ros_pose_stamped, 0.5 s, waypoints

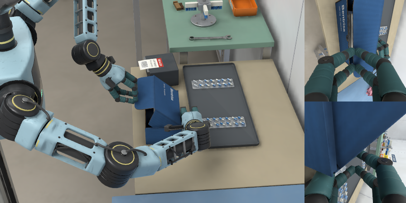R 580 -10 861, 11 90 -42, 5 42 91, 0, tips 18 -4 131, 19 7 131, -19 5 131, -19 -6 130. L 405 34 952, 60 -12 -79, 78 -16 61, 0, tips 19 6 131, 19 -7 131, -19 -7 131, -19 6 131. Base. Camera 227 -1233 1961, 15 76 -63, 98 -21 -3
right_pose: {position: {x: 0.5798, y: -0.0103, z: 0.8610}, orientation: {x: 0.049, y: 0.842, z: 0.536, w: 0.032}}
right_gripper: {position: 0.0000}
right_thumb: {thumb_x: 0.0180, thumb_y: -0.0036, thumb_z: 0.1307}
right_index: {index_x: 0.0186, index_y: 0.0071, index_z: 0.1314}
right_middle: {middle_x: -0.0186, middle_y: 0.0050, middle_z: 0.1306}
right_ring: {ring_x: -0.0186, ring_y: -0.0059, ring_z: 0.1305}
left_pose: {position: {x: 0.4054, y: 0.0337, z: 0.9523}, orientation: {x: 0.734, y: 0.598, z: 0.205, w: 0.247}}
left_gripper: {position: 0.0000}
left_thumb: {thumb_x: 0.0186, thumb_y: 0.0059, thumb_z: 0.1309}
left_index: {index_x: 0.0186, index_y: -0.0067, index_z: 0.1314}
left_middle: {middle_x: -0.0186, middle_y: -0.0068, middle_z: 0.1310}
left_ring: {ring_x: -0.0186, ring_y: 0.0058, ring_z: 0.1309}
base: {forward: 0.0000, left: 0.0000, turn_left: 0.000}

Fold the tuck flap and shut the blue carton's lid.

right_pose: {position: {x: 0.5788, y: -0.0098, z: 0.8607}, orientation: {x: 0.048, y: 0.842, z: 0.536, w: 0.032}}
right_thumb: {thumb_x: 0.0181, thumb_y: 0.0064, thumb_z: 0.1256}
right_index: {index_x: 0.0186, index_y: -0.0093, index_z: 0.1230}
right_middle: {middle_x: -0.0186, middle_y: -0.0106, middle_z: 0.1227}
right_ring: {ring_x: -0.0186, ring_y: 0.0084, ring_z: 0.1230}
left_pose: {position: {x: 0.4065, y: 0.0326, z: 0.9486}, orientation: {x: 0.727, y: 0.595, z: 0.217, w: 0.266}}
left_gripper: {position: 0.0003}
left_thumb: {thumb_x: 0.0186, thumb_y: 0.0039, thumb_z: 0.1299}
left_index: {index_x: 0.0186, index_y: -0.0027, index_z: 0.1294}
left_middle: {middle_x: -0.0186, middle_y: -0.0028, middle_z: 0.1290}
left_ring: {ring_x: -0.0186, ring_y: 0.0011, ring_z: 0.1289}
base: {forward: 0.0001, left: 0.0001, turn_left: 0.000}
